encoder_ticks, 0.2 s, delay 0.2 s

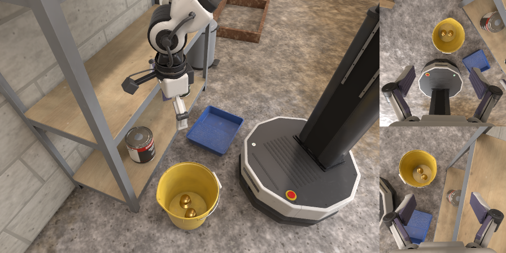R joints 91 9 85 123 -26 -11, 590 -248 737, 38 31 -87, 84 -52 17, 96. L joints 91 -24 45 1 -46 23, 647 -2 829, 0 0 -100, 0 -100 0, 96. Torso joints 753. Camera 771 394 1261, -25 -60 -76, -92 39 0
3079,2149,3013,3450,1754,1918,96,3089,1778,2558,2057,1521,2311,96,753

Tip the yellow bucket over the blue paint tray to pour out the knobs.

2990,2054,2926,3573,1605,2224,96,3088,1778,2557,2057,1520,2311,96,753
